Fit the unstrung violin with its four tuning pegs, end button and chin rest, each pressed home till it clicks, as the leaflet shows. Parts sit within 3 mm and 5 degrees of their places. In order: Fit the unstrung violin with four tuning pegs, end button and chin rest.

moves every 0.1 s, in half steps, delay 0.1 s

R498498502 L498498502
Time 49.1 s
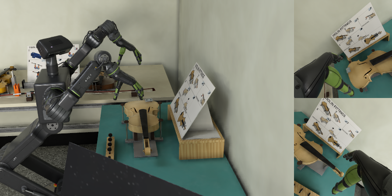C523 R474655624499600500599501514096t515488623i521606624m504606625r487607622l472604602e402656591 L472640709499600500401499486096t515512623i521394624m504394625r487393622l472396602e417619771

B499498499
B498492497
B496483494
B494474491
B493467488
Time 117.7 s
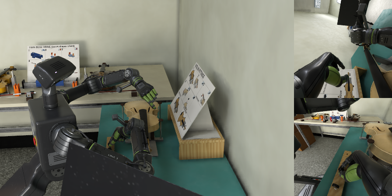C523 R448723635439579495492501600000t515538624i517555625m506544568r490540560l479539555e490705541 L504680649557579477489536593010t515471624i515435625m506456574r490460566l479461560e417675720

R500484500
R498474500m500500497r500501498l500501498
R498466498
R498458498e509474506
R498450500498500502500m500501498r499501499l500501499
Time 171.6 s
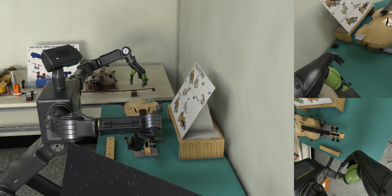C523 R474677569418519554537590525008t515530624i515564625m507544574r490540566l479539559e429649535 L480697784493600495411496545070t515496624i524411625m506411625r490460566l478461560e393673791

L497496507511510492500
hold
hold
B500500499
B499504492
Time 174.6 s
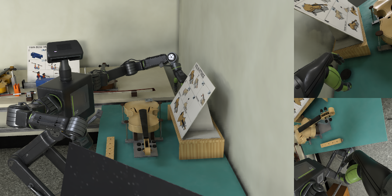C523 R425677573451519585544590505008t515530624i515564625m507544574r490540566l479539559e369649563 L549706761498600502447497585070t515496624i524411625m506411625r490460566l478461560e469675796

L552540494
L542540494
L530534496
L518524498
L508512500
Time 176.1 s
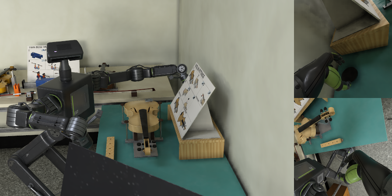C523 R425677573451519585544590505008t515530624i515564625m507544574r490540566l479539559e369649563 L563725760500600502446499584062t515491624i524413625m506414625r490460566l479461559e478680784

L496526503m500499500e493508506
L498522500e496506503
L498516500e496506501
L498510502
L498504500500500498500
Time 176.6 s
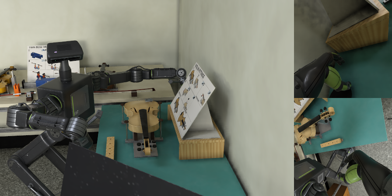C523 R425676573451519585544590505008t515530624i515564625m507544574r490540566l479539559e369649563 L562731761501600501446500584065t515493624i524413625m506413625r490460566l479461559e477682786

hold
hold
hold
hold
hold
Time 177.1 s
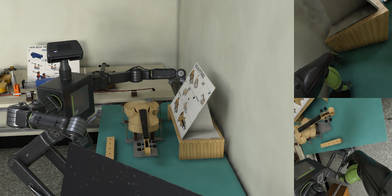C523 R425677573451519585544590505008t515530624i515564625m507544574r490540566l479539559e369649563 L562732761501600501445500584065t515493624i524413625m506413625r490460566l479461559e477683786

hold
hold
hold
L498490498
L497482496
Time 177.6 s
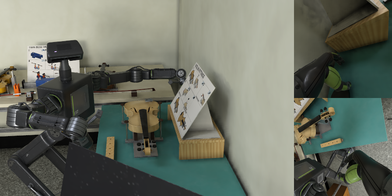C523 R425677573451519585544590505008t515530624i515564625m507544574r490540566l479539559e369649563 L562731761501600501445500584065t515493624i524413625m506413625r490460566l479461559e477682786

L497470496
L498460498
L500456508500496500500
L500458522500492500500
L502470540500486500500
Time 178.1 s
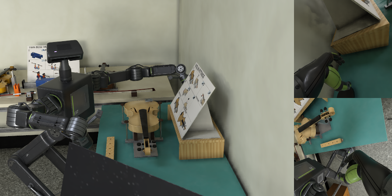C523 R425677573451519585544590505008t515530624i515564625m507544574r490540566l479539559e369649563 L562723761501600501444500583065t515493624i524413625m506413625r490460566l479461559e477680787

L503484555500480500500
L504492560500478500500
L504494558500478500500
L502494551500482500500
L501494536500486500500
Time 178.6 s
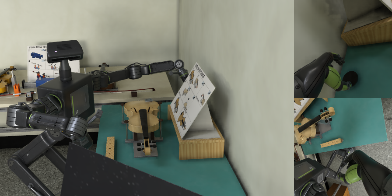C523 R425677573451519585544590505008t515530624i515564625m507544574r490540566l479539559e369649563 L564719777501600501429500570065t515493624i524413625m506413625r490460566l479461559e475678789

L500496518
L499498506500498500500
L498498500
hold
hold
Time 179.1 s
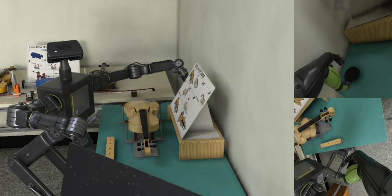C523 R425677573451519585544590505008t515530624i515564625m507544574r490540566l479539559e369649563 L564719780501600501426500568065t515493624i524413625m506413625r490460566l479461559e475678789

hold
L498508498
L496520499
L496530499
L496536499498502500500
L496536499
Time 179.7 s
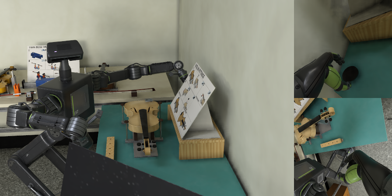C523 R425677573451519585544590505008t515530624i515564625m507544574r490540566l479539559e369649563 L564724779500600501426500568065t515493624i524413625m506413625r490460566l479461559e474680790

L498530498
L498522498
L498514500
L498506500
hold
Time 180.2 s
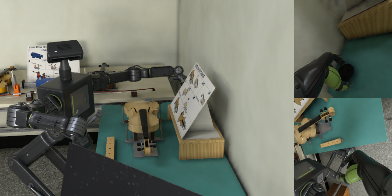C523 R425677573451519585544590505008t515530624i515564625m507544574r490540566l479539559e369649563 L564732779500600500427500568065t515493624i524413625m506413625r490460566l479461559e474683790

hold
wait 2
Lt500495500i500505500m500505500
hold
Lt500495500i500505500m500505500
Lt500496500i500505500m500505500
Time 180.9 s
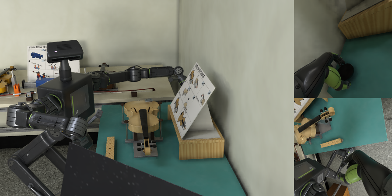C523 R425677573451519585544590505008t515530624i515564625m507544574r490540566l479539559e369649563 L564732779500600500427500568056t515489624i524418625m506418625r490460566l479461559e474683790

Lt499496500i500505500m500505500
Lt499496500i500505500m500505500
Lt500501500i500501500m500502500
Lt501495500i500502500r500500499
Lt501489499i500504500m500504499r500500497l500500498
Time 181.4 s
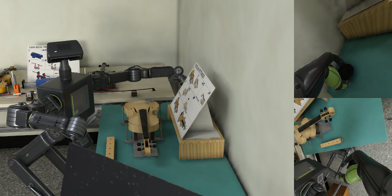C523 R425677573451519585544590505008t515530624i515564625m507544574r490540566l479539559e369649563 L564732779500600500427500568051t515488624i524422626m506422626r490460566l479461559e474683790

Lt501484498i499506499m500506498
Li499507499r500500497l500500497
Lt501485498i499509499m500509498r500500497
Lt501485498r500500497l501499498
Lr500500497l501499498
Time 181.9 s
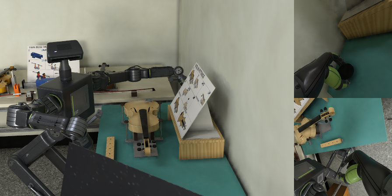C523 R425677573451519585544590505008t515530624i515564625m507544574r490540566l479539559e369649563 L564732779500600500427500568048t515485624i524422626m506422625r490460562l479461556e474683790

Lr500500497l500499498
L498496500
L498490500r500499497l500500498
L498480498e496488503
L489464496500502500500m500508499l500499498e492480512
L478448490500506500500
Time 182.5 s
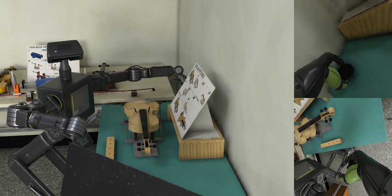C523 R425677573451519585544590505008t515530624i515564625m507544574r490540566l479539559e369649563 L564730779500600500427500568048t515486624i524423626m507422625r491459558l479460553e474682790

L462436481500510500500r499499499
L447428472500514500500
L441426469500516500500
L439428470500518500500m499508498r500499499l500500499
L438432466500518500500
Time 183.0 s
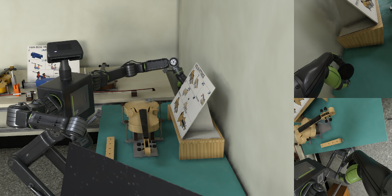C523 R425677573451519585544590505008t515530624i515564625m507544574r490540566l479539559e369649563 L553714773500600500434500575048t515486624i524423626m507422626r490458557l478459552e466677799

L435436460500520500500
L430446457500522502500
L429454451500524502500
L426466448498524502500
L425474444498526500500
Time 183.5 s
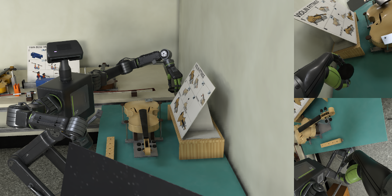C523 R425677573451519585544590505008t515530624i515564625m507544574r490540566l479539559e369649563 L533697761501600501452500588048t515486624i524423626m506422626r490458556l478459551e457674805

L423478442500528500500
L423480442500528502500
L425480442498526502500
L425482442498526502500
L430490447498526502500
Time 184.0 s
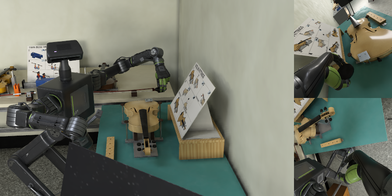C523 R425677573451519585544590505008t515530624i515564625m507544574r490540566l479539559e369649563 L514692747501600501473499596048t515486624i524423626m506422626r490458556l478459551e453673808

L439500451500522502500
L453512460500516500500
L465518468498512500500
L475518478
L485514487498504500500
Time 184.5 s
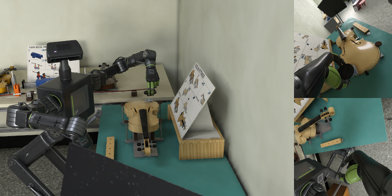C523 R425677573451519585544590505008t515530624i515564625m507544574r490540566l479539559e369649563 L499694735500600500491500600048t515486624i524423626m506422626r490458556l478459551e451673809

L493508493
hold
hold
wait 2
L500500500t501475495i499512498m500512497r500499501l501500501
L502502498500500502500t502464490i498518496m500517494
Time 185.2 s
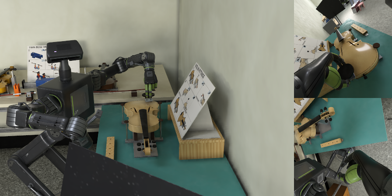C523 R425677573451519585544590505008t515530624i515564625m507544574r490540566l479539559e369649563 L497696733500600500492500600048t515486624i524423626m506422626r490458556l478459551e451674809

L504504497t503463490m500518494r500499500
L504504497498502502500t503463489i498520495m500519494
L504506497i499519496l500500499
L502506498
L500506500
